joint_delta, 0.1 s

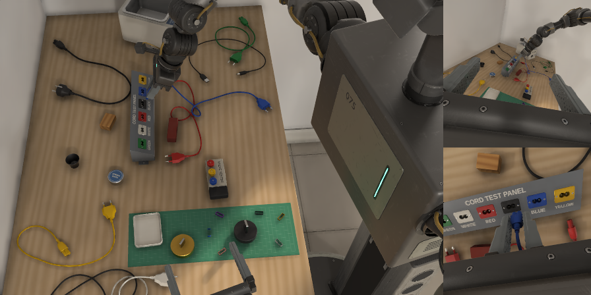R joints 11 86 -48 104 -28 -23 -72, 407 -597 87, 44 -11 -89, -24 -97 0, 19. L joints 36 40 -32 120 -46 17 -117, 449 67 367, 4 -100 -7, -100 -4 2, 110. Torso joints 889. Camera 540 442 1263, -18 -55 -82, -95 31 0

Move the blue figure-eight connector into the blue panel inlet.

R494513497457495550490481
